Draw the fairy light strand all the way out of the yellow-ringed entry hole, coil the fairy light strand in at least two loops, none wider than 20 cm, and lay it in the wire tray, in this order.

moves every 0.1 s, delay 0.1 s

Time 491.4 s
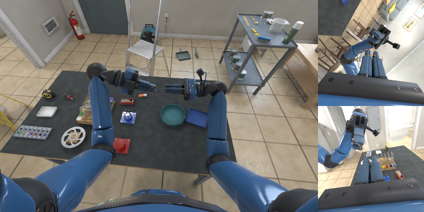C553 R506614362400504507507500600008e556641284 L494607355594535497533415542007e442637295

hold
hold
hold
hold
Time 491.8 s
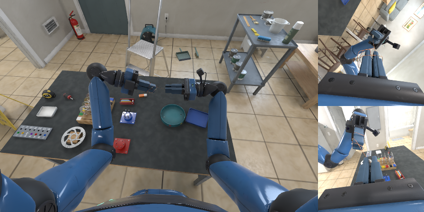C553 R506614362400504507507500600008e556641284 L494607355594535497533415542007e442637295

hold
hold
hold
hold
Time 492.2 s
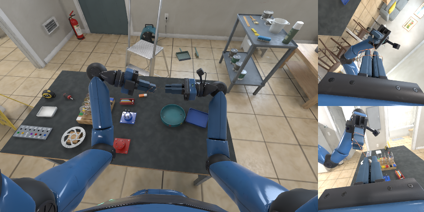C553 R506614362400504507507500600008e556641284 L494607355594535497533415542007e442637295

hold
hold
hold
hold
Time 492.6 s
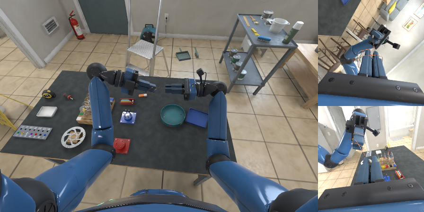C553 R506614362400504507507500600008e556641284 L494607355594535497533415542007e442637295

hold
hold
hold
hold
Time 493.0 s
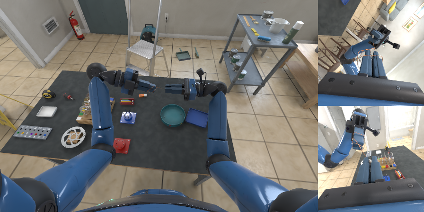C553 R506614362400504507507500600008e556641284 L494607355594535497533415542007e442637295

hold
hold
hold
hold
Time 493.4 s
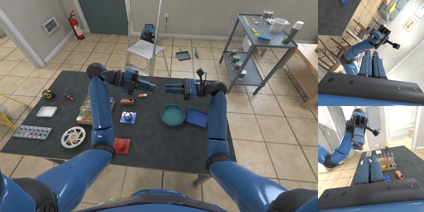C553 R506614362400504507507500600008e556641284 L494607355594535497533415542007e442637295

hold
hold
hold
hold
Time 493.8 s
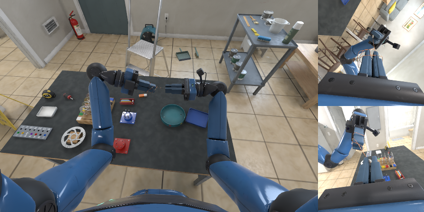C553 R506614362400504507507500600008e556641284 L494607355594535497533415542007e442637295

hold
hold
hold
hold
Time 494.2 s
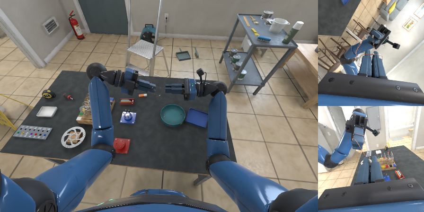C553 R506614362400504507507500600008e556641284 L494607355594535497533415542007e442637295

hold
hold
hold
R496496504
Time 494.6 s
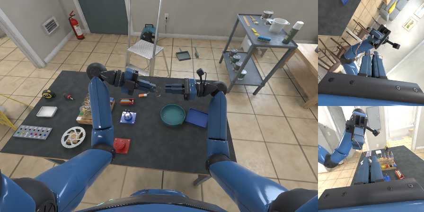C553 R506614362400504507507500600008e556641284 L494607355594535497533415542007e442637295

R492492509
R490491510
R490492510
R488494509
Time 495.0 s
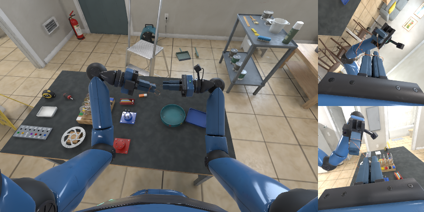C553 R502611366400504507507500600008e555639287 L494607355594535497533415542007e442637295

R487495508
R487496508
R486498507
R485500503
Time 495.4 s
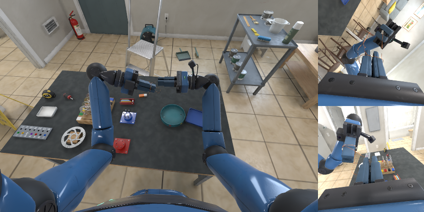C553 R496610370400504507507500600008e553637291 L494607355594535497533415542007e442637295

R485501500
R487504495
R489506491
R491507489
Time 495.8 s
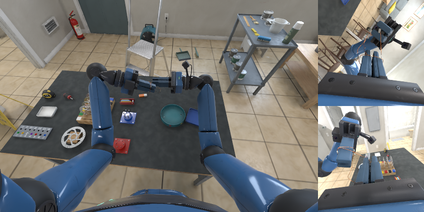C553 R490611369400504507507500600008e551637291 L494607355594535497533415542007e442637295

R495507488
R498504492
hold
hold
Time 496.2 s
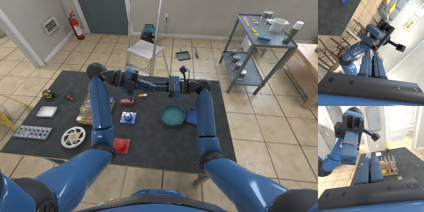C553 R488613365400504507507500600008e550639286 L494607355594535497533415542007e442637295

hold
hold
hold
hold
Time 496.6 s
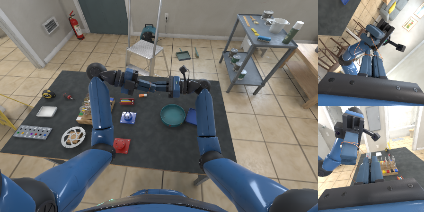C553 R488613365400504507507500600008e550639286 L494607355594535497533415542007e442637295

hold
hold
hold
hold
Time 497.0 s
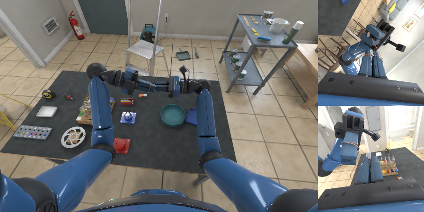C553 R488613365400504507507500600008e550639286 L494607355594535497533415542007e442637295

hold
hold
hold
hold
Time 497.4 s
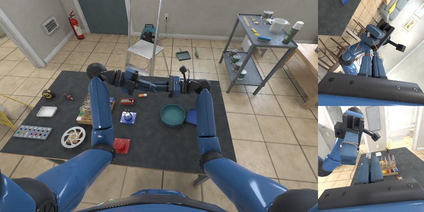C553 R488613365400504507507500600008e550639286 L494607355594535497533415542007e442637295

hold
hold
hold
hold
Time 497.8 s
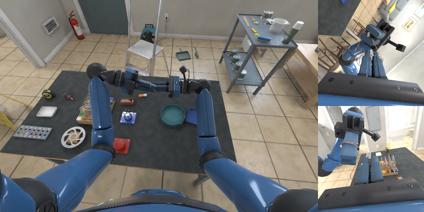C553 R488613365400504507507500600008e550639286 L494607355594535497533415542007e442637295

hold
hold
hold
hold
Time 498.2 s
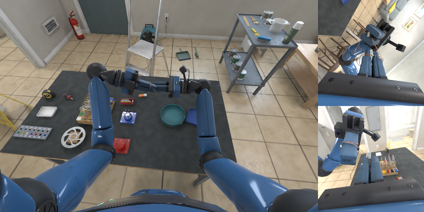C553 R488613365400504507507500600008e550639286 L494607355594535497533415542007e442637295

hold
hold
hold
hold
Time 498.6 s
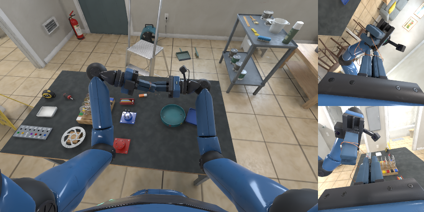C553 R488613365400504507507500600008e550639286 L494607355594535497533415542007e442637295

hold
hold
hold
hold
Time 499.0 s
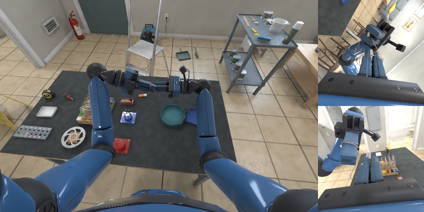C553 R488613365400504507507500600008e550639286 L494607355594535497533415542007e442637295

hold
hold
hold
hold
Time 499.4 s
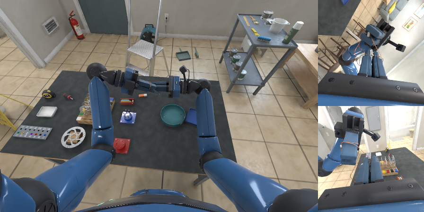C553 R488613365400504507507500600008e550639286 L494607355594535497533415542007e442637295

hold
hold
hold
hold
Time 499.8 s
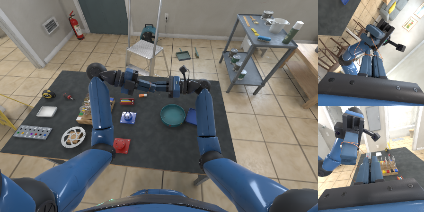C553 R488613365400504507507500600008e550639286 L494607355594535497533415542007e442637295

hold
hold
hold
hold
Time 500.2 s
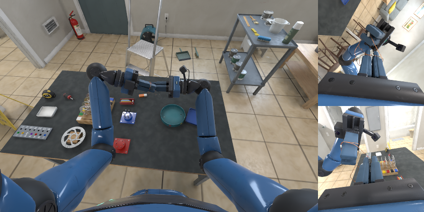C553 R488613365400504507507500600008e550639286 L494607355594535497533415542007e442637295

hold
hold
hold
hold
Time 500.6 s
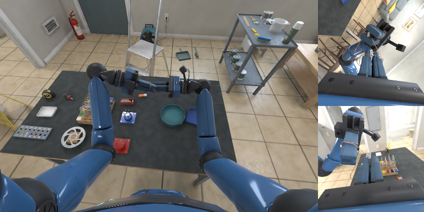C553 R488613365400504507507500600008e550639286 L494607355594535497533415542007e442637295

hold
hold
hold
hold
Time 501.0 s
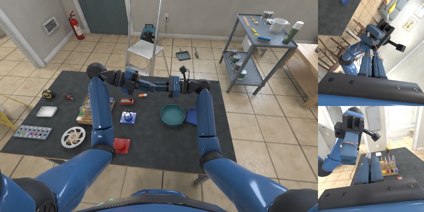C553 R488613365400504507507500600008e550639286 L494607355594535497533415542007e442637295

hold
hold
hold
hold
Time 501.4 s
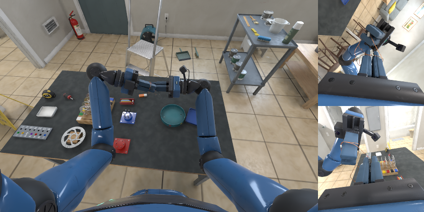C553 R488613365400504507507500600008e550639286 L494607355594535497533415542007e442637295

hold
hold
hold
hold
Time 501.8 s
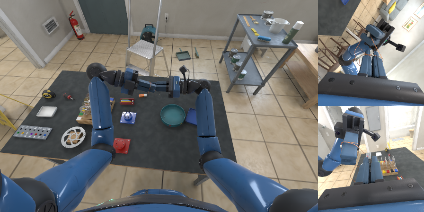C553 R488613365400504507507500600008e550639286 L494607355594535497533415542007e442637295

hold
hold
hold
hold
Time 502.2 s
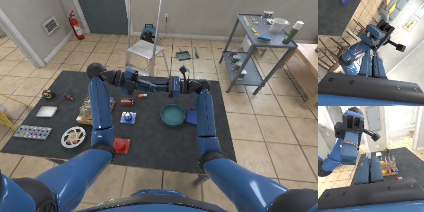C553 R488613365400504507507500600008e550639286 L494607355594535497533415542007e442637295

hold
hold
hold
hold
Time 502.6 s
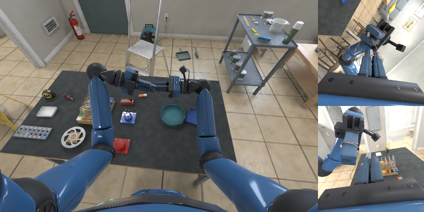C553 R488613365400504507507500600008e550639286 L494607355594535497533415542007e442637295

hold
hold
hold
hold
